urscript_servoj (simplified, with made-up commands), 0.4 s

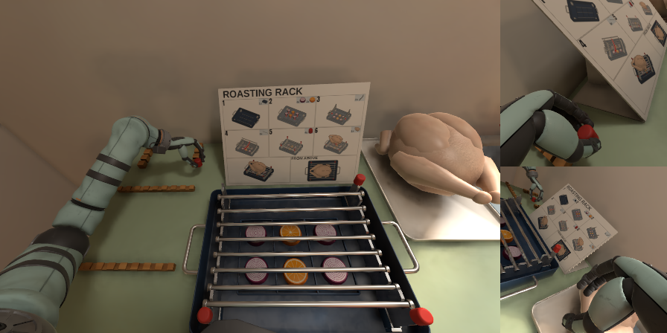R joints 13 86 20 107 139 -87 10, 445 -367 251, -5 19 -98, 77 64 9, 36, tips 12 15 104, 18 64 105, 3 64 105. L joints 31 49 3 92 100 -91 26, 550 325 77, -12 -36 -93, -95 32 -1, 14, tips 13 -26 104, 18 -52 105, 3 -53 105. Torso joints 178. Base. Head 16 37. Camera 185 23 533, 63 22 -75, 27 -96 -6
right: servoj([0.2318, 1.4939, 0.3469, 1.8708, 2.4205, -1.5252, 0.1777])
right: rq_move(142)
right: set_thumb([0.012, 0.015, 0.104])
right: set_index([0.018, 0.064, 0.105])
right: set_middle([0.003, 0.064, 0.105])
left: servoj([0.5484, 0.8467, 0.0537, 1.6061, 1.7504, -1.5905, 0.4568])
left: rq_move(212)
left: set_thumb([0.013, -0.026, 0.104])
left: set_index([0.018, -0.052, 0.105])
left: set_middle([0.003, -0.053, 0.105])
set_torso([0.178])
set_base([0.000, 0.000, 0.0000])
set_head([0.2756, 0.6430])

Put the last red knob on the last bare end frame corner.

right: servoj([0.2352, 1.4928, 0.3399, 1.8689, 2.4178, -1.5236, 0.1755])
right: rq_move(144)
right: set_middle([0.003, 0.063, 0.105])
left: servoj([0.4480, 0.9787, 0.1070, 1.8041, 2.1045, -1.7605, 0.4234])
left: rq_move(254)
left: set_thumb([0.013, -0.036, 0.101])
left: set_index([0.018, -0.047, 0.103])
left: set_middle([0.003, -0.048, 0.103])
set_base([0.000, 0.000, -0.0002])
